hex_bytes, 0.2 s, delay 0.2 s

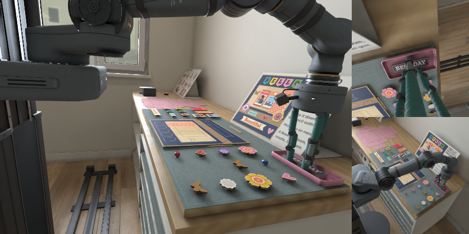R 345 211 450, 0 100 0, 69 0 -72, 38. Base. Camera 251, 2 25 97, 100 -7 0

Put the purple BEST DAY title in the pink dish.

800800800800800800958800800800
